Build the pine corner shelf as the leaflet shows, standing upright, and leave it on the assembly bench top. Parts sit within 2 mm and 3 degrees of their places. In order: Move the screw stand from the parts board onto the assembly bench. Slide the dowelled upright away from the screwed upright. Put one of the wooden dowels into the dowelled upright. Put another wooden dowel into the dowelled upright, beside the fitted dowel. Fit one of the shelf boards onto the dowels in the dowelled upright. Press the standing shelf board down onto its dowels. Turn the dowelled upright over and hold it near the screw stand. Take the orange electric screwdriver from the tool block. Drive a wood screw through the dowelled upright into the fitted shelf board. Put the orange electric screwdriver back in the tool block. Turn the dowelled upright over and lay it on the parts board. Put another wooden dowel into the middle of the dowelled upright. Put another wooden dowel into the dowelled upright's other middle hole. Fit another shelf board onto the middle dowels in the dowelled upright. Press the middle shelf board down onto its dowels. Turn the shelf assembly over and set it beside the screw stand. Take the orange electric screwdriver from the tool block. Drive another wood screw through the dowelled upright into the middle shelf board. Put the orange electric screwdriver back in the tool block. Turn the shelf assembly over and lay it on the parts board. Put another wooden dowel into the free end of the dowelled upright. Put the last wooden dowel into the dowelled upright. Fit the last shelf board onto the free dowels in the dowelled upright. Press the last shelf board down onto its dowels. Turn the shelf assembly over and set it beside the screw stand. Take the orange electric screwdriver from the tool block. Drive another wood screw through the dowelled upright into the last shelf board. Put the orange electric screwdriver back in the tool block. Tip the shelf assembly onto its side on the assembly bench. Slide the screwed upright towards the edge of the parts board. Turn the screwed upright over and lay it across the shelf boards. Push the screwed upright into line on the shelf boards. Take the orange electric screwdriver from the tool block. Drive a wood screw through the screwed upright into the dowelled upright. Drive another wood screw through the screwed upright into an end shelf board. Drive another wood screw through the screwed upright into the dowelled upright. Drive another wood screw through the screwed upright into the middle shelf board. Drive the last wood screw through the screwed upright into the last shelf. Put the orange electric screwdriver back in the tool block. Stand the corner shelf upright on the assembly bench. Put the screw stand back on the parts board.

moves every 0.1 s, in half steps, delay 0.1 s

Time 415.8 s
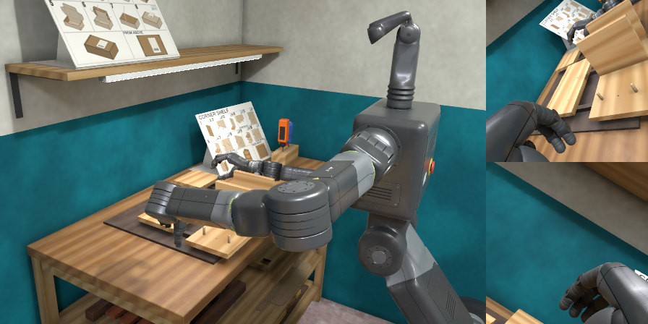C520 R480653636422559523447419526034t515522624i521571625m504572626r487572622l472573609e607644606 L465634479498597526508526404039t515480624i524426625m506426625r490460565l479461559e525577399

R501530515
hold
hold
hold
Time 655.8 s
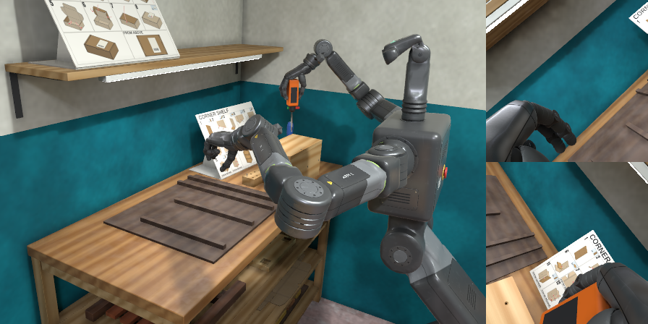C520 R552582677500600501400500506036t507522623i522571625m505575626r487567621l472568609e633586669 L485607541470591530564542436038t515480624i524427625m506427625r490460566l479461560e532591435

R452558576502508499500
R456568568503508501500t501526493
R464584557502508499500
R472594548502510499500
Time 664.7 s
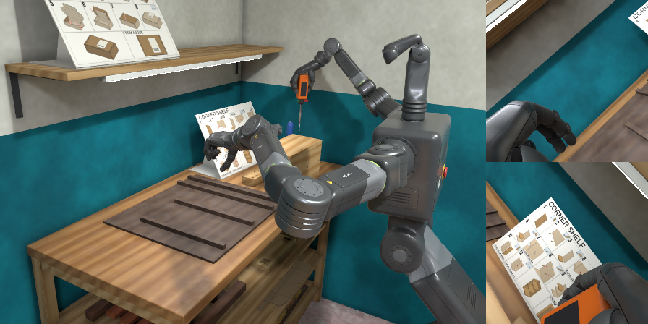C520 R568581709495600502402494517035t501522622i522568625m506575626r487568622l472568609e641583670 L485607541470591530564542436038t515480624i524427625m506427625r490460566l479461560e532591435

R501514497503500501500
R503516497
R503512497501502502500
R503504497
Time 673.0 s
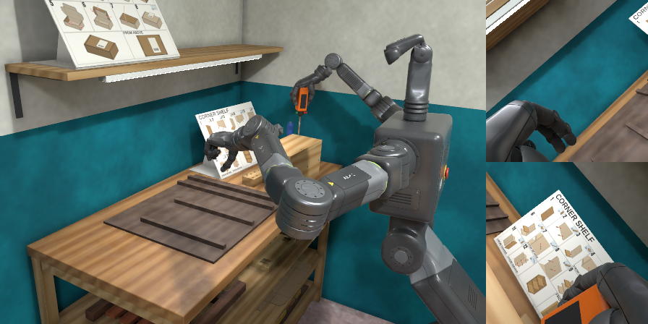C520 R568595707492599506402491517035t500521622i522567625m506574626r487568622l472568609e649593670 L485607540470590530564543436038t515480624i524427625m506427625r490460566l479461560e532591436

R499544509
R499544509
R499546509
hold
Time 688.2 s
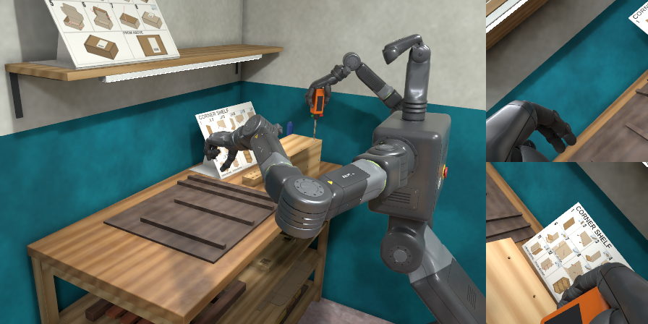C520 R581591683492600504402492518033t497521622i522566625m507574626r487568622l472568609e669592667 L485607541470591530564542436038t515480624i524427625m506427625r490460566l479461560e532591435

R499514498
Rt507525494i498490497m499491497r502496499
hold
R499512503
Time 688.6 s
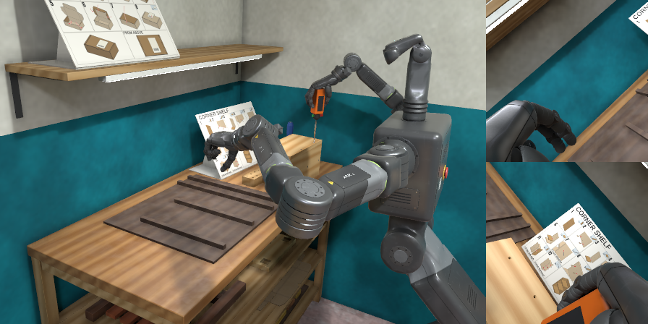C520 R581592682492600505402491517032t494522621i522564624m507574626r488569622l472568609e670592667 L485607540470591530564542436038t515480624i524427625m506427625r490460566l479461560e532591435

R501514502
hold
hold
R499514503
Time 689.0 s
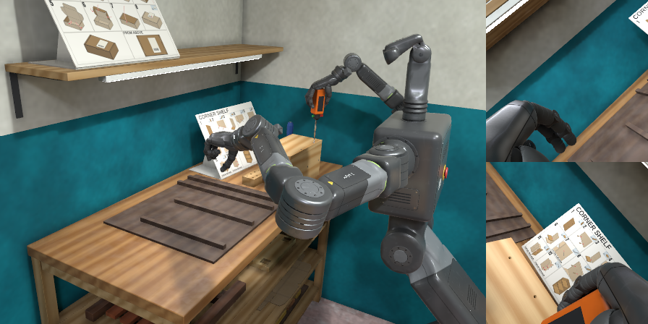C520 R581592682491600505402491517032t493522621i521564624m507574626r488569622l472568609e671592667 L485607540470591530564542436038t515480624i524427625m506427625r490460566l479461560e532591435

hold
R499514503
hold
hold
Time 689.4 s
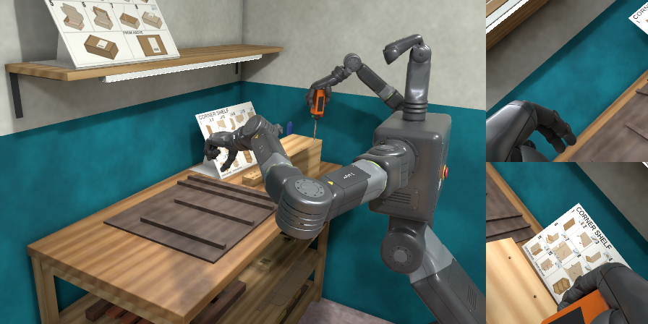C520 R581592682491600505402491517032t493522621i521564624m507574626r488569622l472568609e671592667 L485607540470591530564542436038t515480624i524427625m506427625r490460566l479461560e532591435

R499514503
R499516503t511525495i499492497m498491497
hold
R501514502
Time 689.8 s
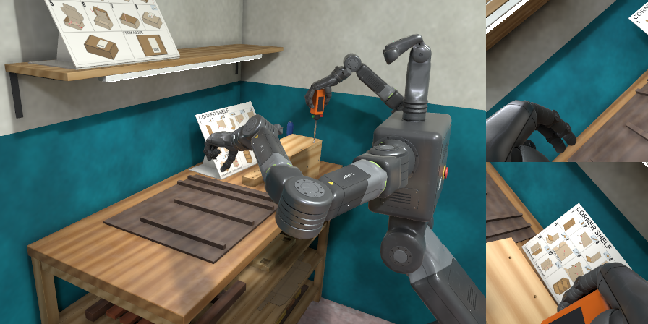C520 R581592682491600505402491517032t493521621i521564624m507573625r488569622l472568609e671592667 L485607540470591530564542436038t515480624i524427625m506427625r490460566l479461560e532591435

hold
R499514503t512525496i499492498
hold
R499516503
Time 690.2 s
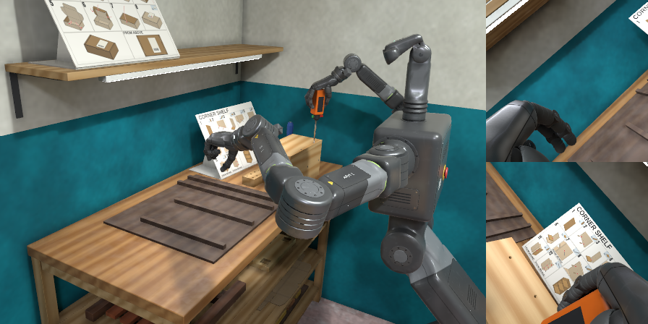C520 R581593682491600505402491517033t494521621i521564624m507574625r488569622l472568609e671592667 L485607540470591530564542436038t515480624i524427625m506427625r490460566l479461560e532591435

hold
Rt513526495
hold
hold
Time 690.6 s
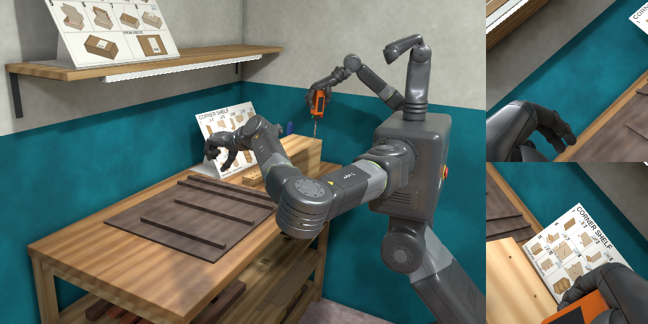C520 R581593682492600505402491517033t494521621i521565624m507574625r488569622l472568609e671592667 L485607540470591530564542436038t515480624i524427625m506427625r490460566l479461560e532591435

hold
hold
R500516500
R500522500
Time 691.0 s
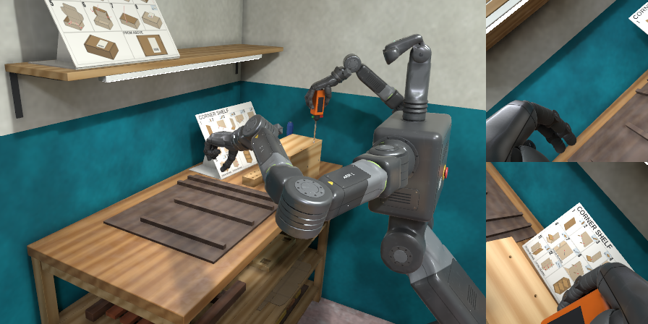C520 R581593682492600505402491517033t494521621i521565624m507574625r488569622l472568609e671592667 L485607540470591530564542436038t515480624i524427625m506427625r490460566l479461560e532591435

R499526503
R499532503t521527495m497490497r499495499
R497534503
R497536503
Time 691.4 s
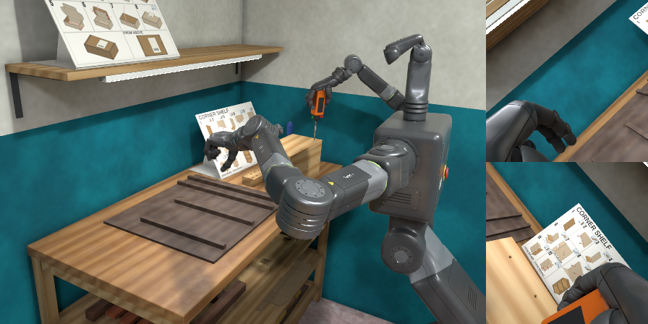C520 R582593682491599506402490517033t495521621i521565624m506574625r487568622l472568609e672592667 L485607540470590530564543436038t515480624i524427625m506427625r490460566l479461560e532591435

R498538505
R498538505
R496540506
hold
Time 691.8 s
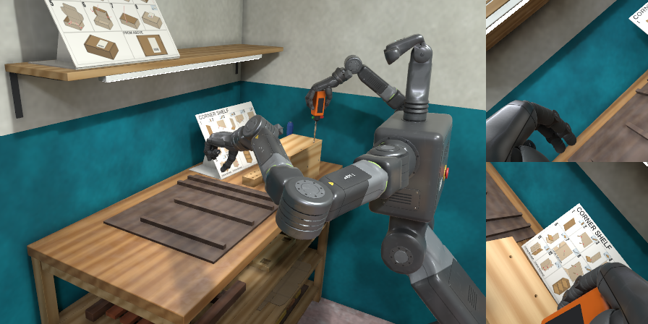C520 R582594682491599506402490517034t497521621i521565624m505574625r487567622l472568609e673592666 L485607540470591530564543436038t515480624i524427625m506427625r490460566l479461560e532591435

R498540505
hold
hold
R498540507
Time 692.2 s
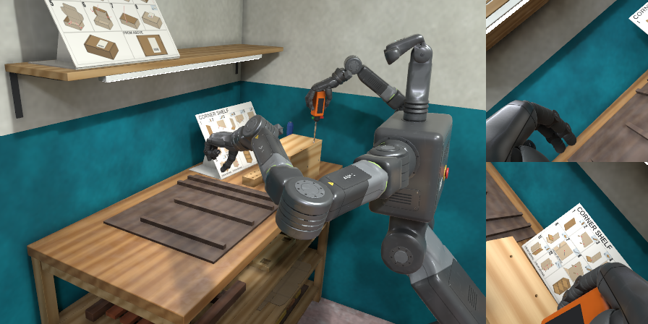C520 R581594682491599506402490517034t497521621i521565624m505574625r487567622l472568609e673592666 L485607540470591530564543436038t515480624i524427625m506427625r490460566l479461560e532591436

hold
R498540505
hold
hold
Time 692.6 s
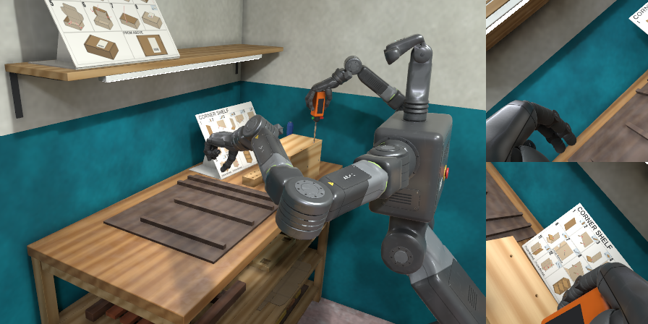C520 R582594682491599506402490516034t497521621i521565624m505574625r487567622l472568609e673592666 L485607540470590530564543436038t515480624i524427625m506427625r490460566l479461560e532591436

hold
R498540505
hold
hold
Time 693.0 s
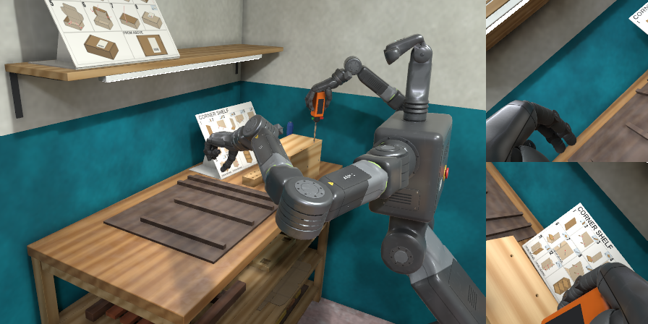C520 R581595682491599506402490516034t497521621i521565624m505574625r487567622l472568609e673592666 L485607540470590530564543436038t515480624i524427625m506427625r490460566l479461560e532591436

R496540508
hold
R498540505
R498540505
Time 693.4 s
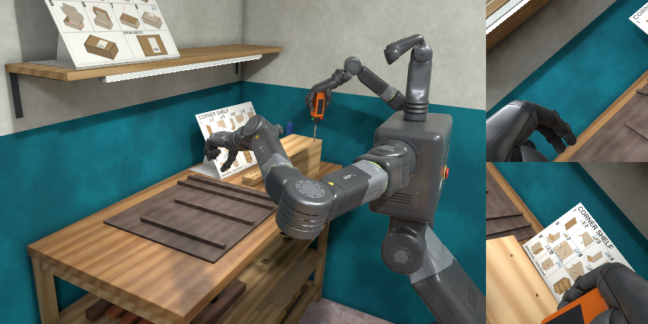C520 R581595682491599506402490516034t497521621i521565624m505574625r487567622l472568609e673592666 L485607540470590530564543436038t515480624i524427625m506427625r490460566l479461560e532591436

hold
hold
R498540505
R498540505
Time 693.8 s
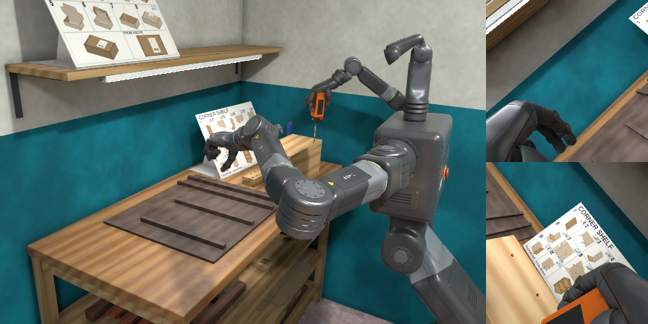C520 R581595682491599506402490516034t497521621i521565624m505574625r487567622l472568609e673592666 L485607540470590530564543436038t515480624i524427625m506427625r490460566l479461560e532591436

R498540505
hold
R498540505
R498540505
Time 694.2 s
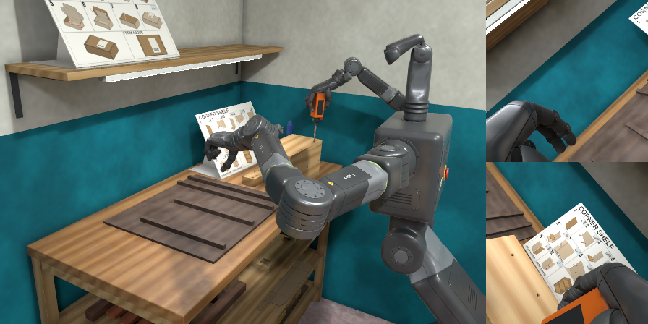C520 R581596682491599506402490516034t496521621i521565624m505574625r487567622l472568609e674592666 L485607540470590530564543436038t515480624i524427625m506427625r490460566l479461560e532591436

R498540505
R498542507
hold
hold
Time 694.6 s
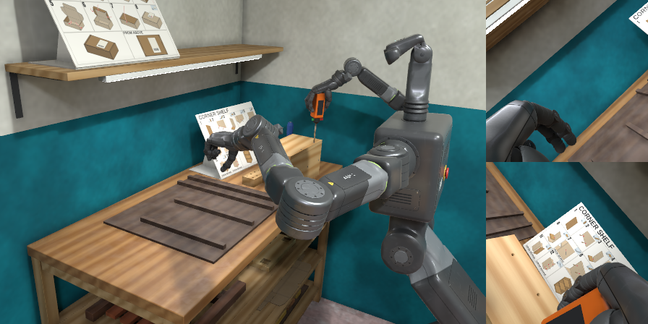C520 R581596682491599506402490516034t496521621i521565624m505574625r487567622l472568609e674592666 L485607540470590530564543436038t515480624i524427625m506427625r490460566l479461560e532591436

hold
R498540505
R498540505
R498540505
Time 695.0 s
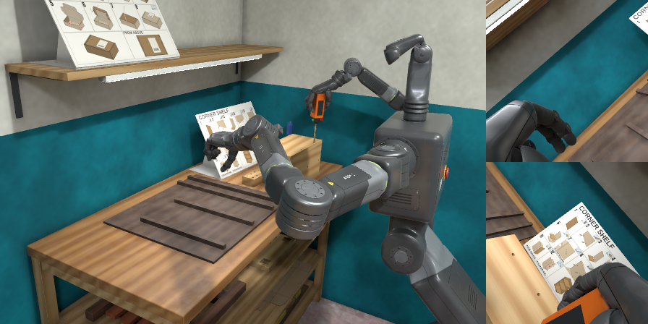C520 R581596682491599506402490516034t496521621i521565624m505574625r487567622l472568609e674592666 L485607540470590530564543436038t515480624i524427625m506427625r490460566l479461560e532591436

R498542505
hold
hold
hold
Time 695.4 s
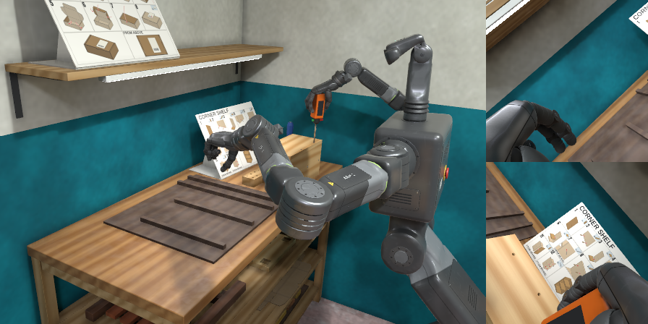C520 R581597682490599506402490516033t496521621i521565624m505574625r487567622l472568609e674592666 L485607540470590530564543436038t515480624i524427625m506427625r490460566l479461560e532591436

hold
R498540505
R498542505
hold
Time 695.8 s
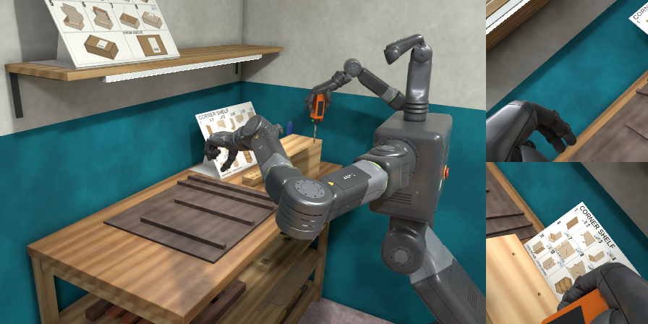C520 R581597682490599506402490516033t495521621i521565624m505574625r487567622l472568609e675592666 L485607540470590530564543436038t515480624i524427625m506427625r490460566l479461560e532591436

hold
hold
hold
R498540507
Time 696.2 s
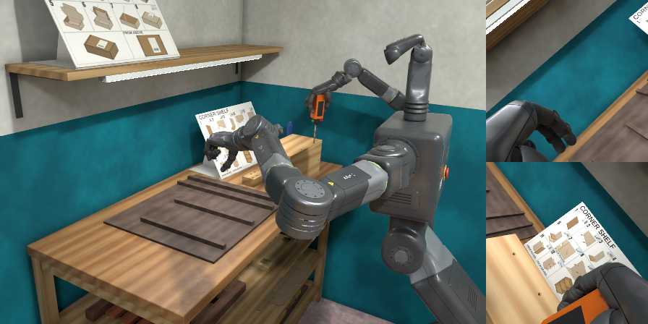C520 R581597682490599506402490516033t495521621i521564624m505574625r487567622l472568609e675592666 L485607540470590530564543436038t515480624i524427625m506427625r490460566l479461560e532591436

hold
R498540505
hold
hold
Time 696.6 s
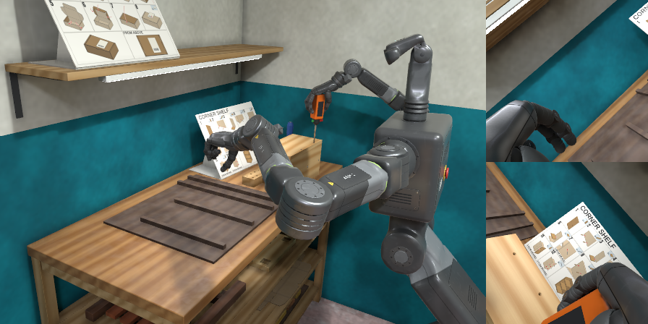C520 R581598682490599506402490515033t494521621i521564624m505574625r487568622l472568609e675592666 L485607540470590530564543436038t515480624i524427625m506427625r490460566l479461560e532591436

hold
R498512507
R497482510
R489446510495506498500
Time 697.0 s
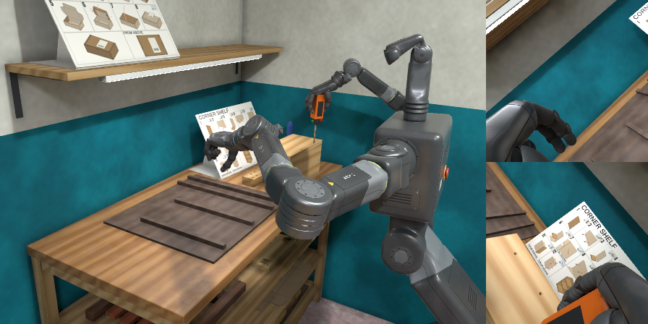C520 R581597682492600505402491516034t498520622i521566625m505574625r487567622l472568609e674592666 L485607540470591530564542436038t515480624i524427625m506427625r490460566l479461560e532591436

R477416506497506499500t511528494i499487496
R446420508500508500500t506527493i499484495m500489497r501499500
R416448514500508500500
R395480519499508498500t504526493
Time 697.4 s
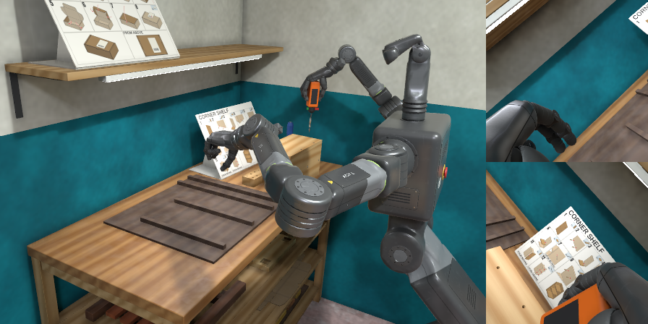C520 R574583685493600504402492520036t504521623i522569625m504575626r487566622l472568609e658592670 L485607541470591530564542436038t515480624i524427625m506427625r490460566l479461560e532591435

R391506521499510498500
R395528521500510500500t503526494i499485496e422496493
R401542519500508500500e431502490
R409556519500508500500t502525494m500489497e441512488
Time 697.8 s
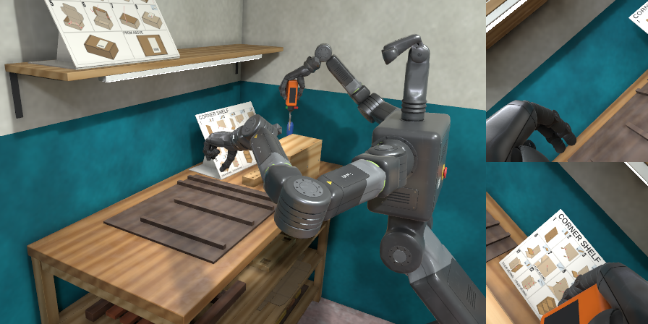C520 R551586689494600503404494527035t502521622i522568625m505575626r487567622l472568609e637590670 L484607541470591530564542436038t515480624i524427625m506427625r490460566l479461560e532591435

R420570513500508500500
R432584511502508499500t502525493
R446592508502508499500
R464596506500508500500
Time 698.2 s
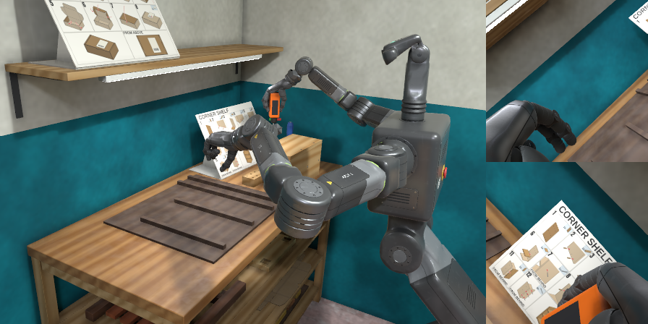C520 R535602692496600503405495532035t499521622i522568625m505575626r487567622l472568609e625593667 L484607541470591530564542436038t515480624i524427625m506427625r490460566l479461560e532591435

R482590502501508502500i499487496m500489497r501496499
R493574498
R501554497500502500500
R504528499
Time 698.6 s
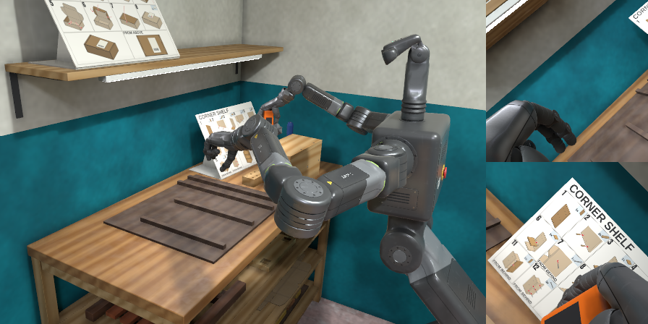C520 R531620693496600503407495536034t499521622i522567625m505575626r487567622l472568609e625602666 L485607541470591530564542436038t515480624i524427625m506427625r490460566l479461560e532591435

hold
hold
hold
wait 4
R501504496503498503500
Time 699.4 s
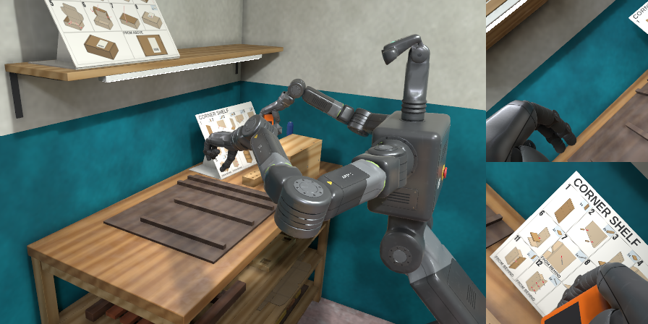C520 R531622693496600502407495536034t498521622i522567625m505575626r487567622l472568609e626604666 L485607541470591530564542436038t515480624i524427625m506427625r490460566l479461560e532591435

R497512492504498505500
R499518492503498503500
R498514494501498502500
R501506497
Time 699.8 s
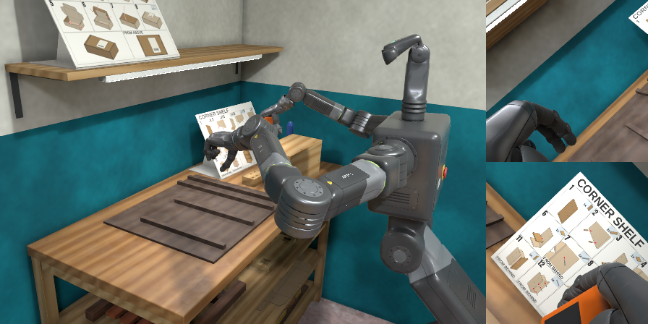C520 R531626692494600504406493535034t498521622i522567625m505575626r487567622l472568609e628606666 L485607541470591530564542436038t515480624i524427625m506427625r490460566l479461560e532591435

R501500497
hold
hold
hold
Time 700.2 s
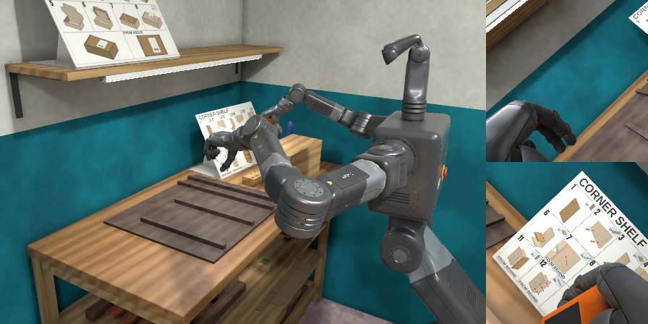C520 R531626692493600504406492534034t498521622i522567625m505575626r487567622l472568609e628607666 L485607541470591530564542436038t515480624i524427625m506427625r490460566l479461560e532591435

hold
R502498499
R502500499
R502504499
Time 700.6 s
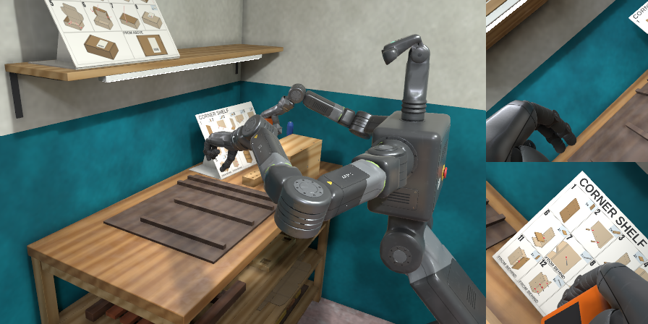C520 R530627692493600504406492534034t498521622i522567625m505575626r487567622l472568609e628607666 L485607541470591530564542436038t515480624i524427625m506427625r490460566l479461560e532591435

R502506499
R502506499500500500500
hold
hold
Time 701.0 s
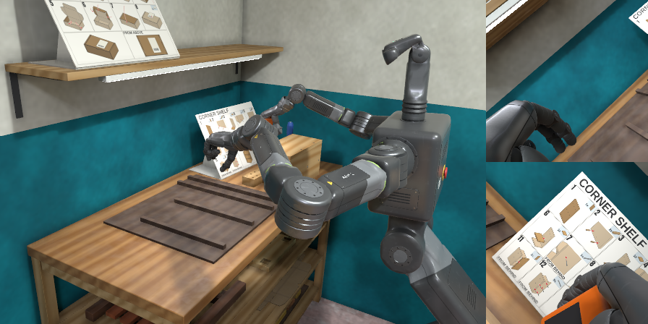C520 R530627692493600504406492534034t498521622i522567625m505575626r487567622l472568609e628607666 L485607541470591530564542436038t515480624i524427625m506427625r490460566l479461560e532591435

hold
hold
hold
R502476499
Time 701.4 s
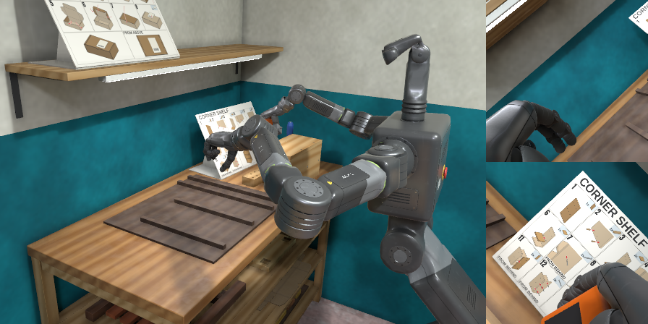C520 R530627692493600504406492534034t498521622i522567625m505575626r487567622l472568609e628607666 L485607541470591530564542436038t515480624i524427625m506427625r490460566l479461560e532591435

R502444499
R502410499
R506394498
R511384496
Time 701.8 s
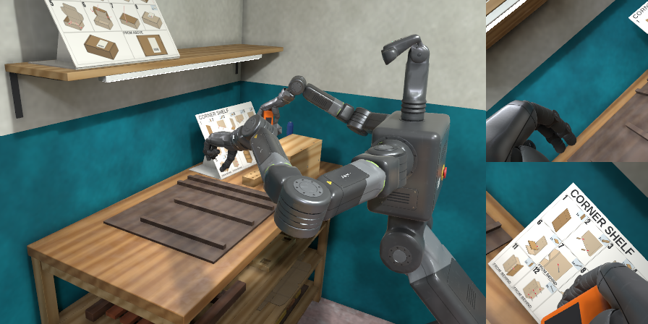C520 R530615692493600504406492534034t498521622i522567625m505575626r487567622l472568609e626603666 L484607541470591530564542436038t515480624i524427625m506427625r490460566l479461560e532591435

R516384492
R526386491
R536390488e500444500
R550394485e511446502
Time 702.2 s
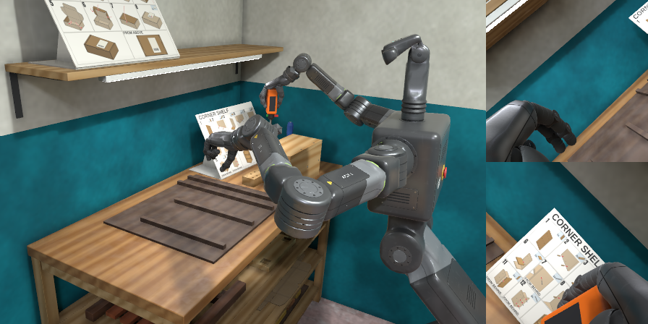C520 R534592691493600504406492534034t498521622i522567625m505575626r487567622l472568609e622592666 L484607541470591530564542436038t515480624i524427625m506427625r490460566l479461560e532591435

R561404481
R571434478
R570468476
R550508485
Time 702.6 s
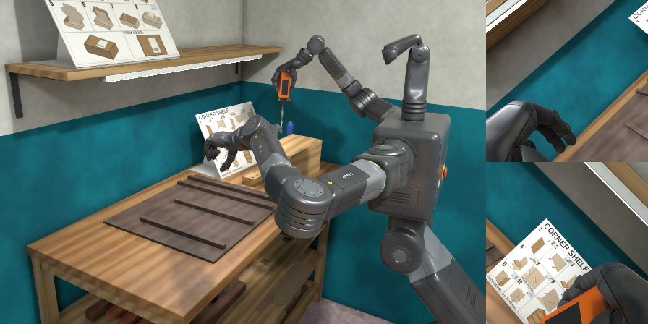C520 R547576686493600504406492534034t498521622i522567625m505575626r487567622l472568609e626584667 L485607541470591530564542436038t515480624i524427625m506427625r490460566l479461560e532591435

R523532494i499488496m500489497r502497499
R506528498
R501510497499500498500
hold
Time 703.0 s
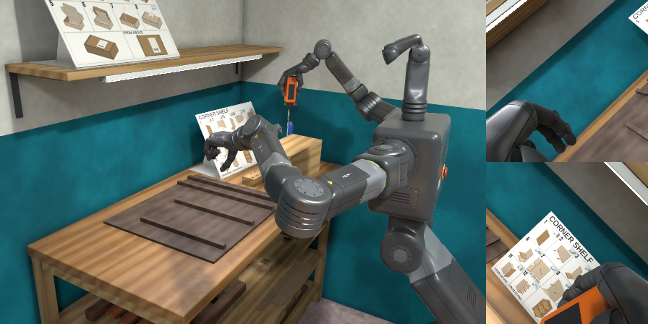C520 R552581685493600504406492534034t498521622i522567625m506574626r488568622l472568609e633588669 L485607541470591530564542436038t515480624i524427625m506427625r490460566l479461560e532591435

hold
R501506497
R501516497
R501520496503500501500
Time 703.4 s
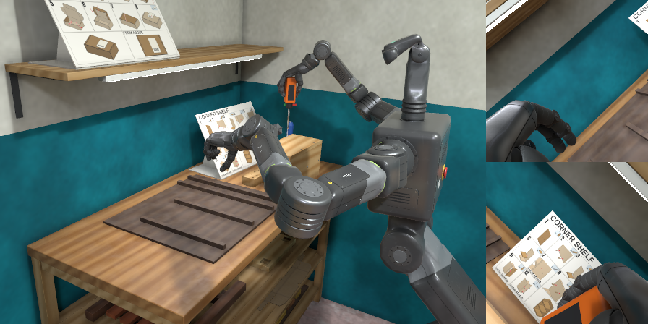C520 R551582685494600504406493534034t498521622i522567625m506574626r488568622l472568609e633588669 L485607541470591530564542436038t515480624i524427625m506427625r490460566l479461560e532591435

R501514496
R501508497
hold
hold
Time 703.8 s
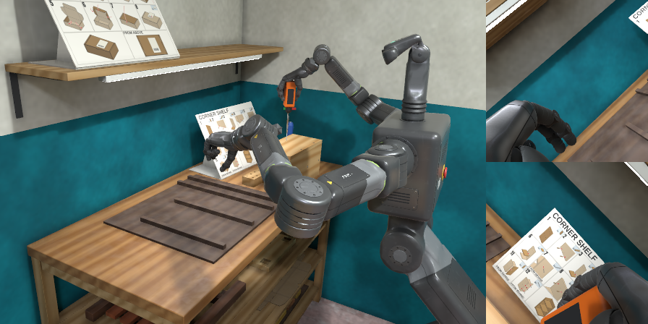C520 R551586685493600505406492534034t498521622i522567625m506574626r488568622l472568609e635591669 L485607541470591530564542436038t515480624i524427625m506427625r490460566l479461560e532591435

hold
R503496497
R503500497
R502504499
R502506499
R504506499
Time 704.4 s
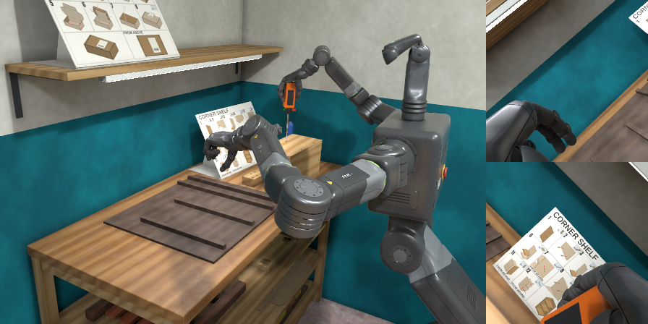C520 R551587685493600505406492534034t498521622i522567625m506574626r488568622l472568609e635591669 L485607541470591530564542436038t515480624i524427625m506427625r490460566l479461560e532591435

R503504497
R503504497
R501506497
R502506499
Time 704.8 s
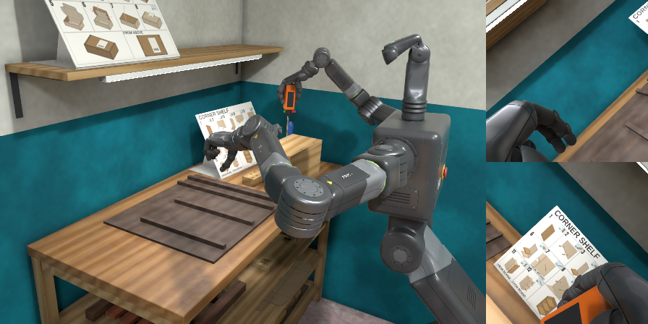C520 R551589685493600505406492534034t498521622i522567625m506574626r488568622l472568609e636593670 L485607541470591530564542436038t515480624i524427625m506427625r490460566l479461560e532591435

R502504499
R504502499
hold
hold
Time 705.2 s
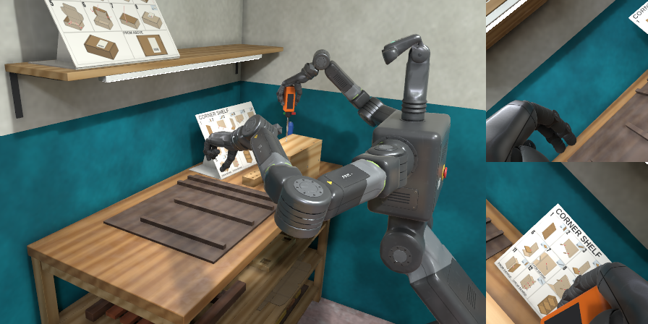C520 R551591685493600505406492534034t498521622i522567625m506574626r488568622l472568609e637594670 L485607541470591530564542436038t515480624i524427625m506427625r490460566l479461560e532591435

hold
R501498497
R501504497
R502510499
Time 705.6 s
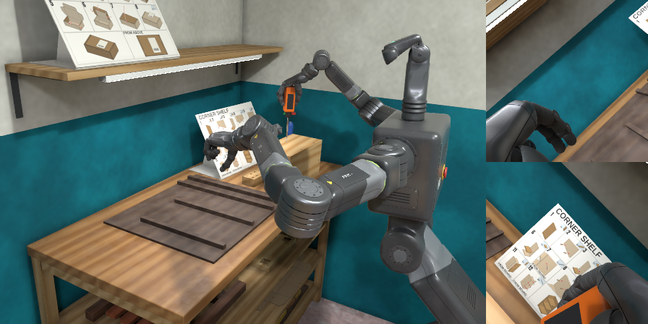C520 R551591685493600505406492534034t498521622i522567625m506574626r488568622l472568609e637594670 L485607541470591530564542436038t515480624i524427625m506427625r490460566l479461560e532591435

R504510499
R504514499
hold
R501514502i499490497r501496499
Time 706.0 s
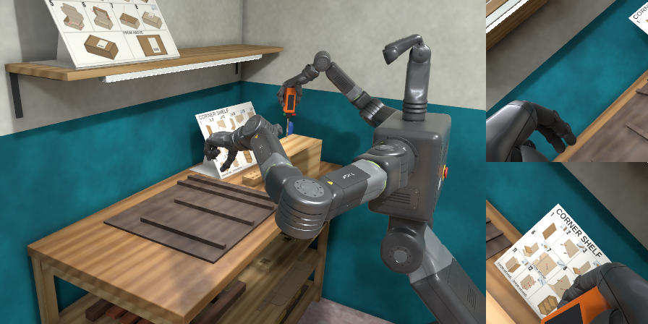C520 R551592684492600506406491534033t496522621i522566624m506574626r488568622l472568609e638595670 L485607540470591530564542436038t515480624i524427625m506427625r490460566l479461560e532591435

R499514503499500498500
hold
R500516500
hold
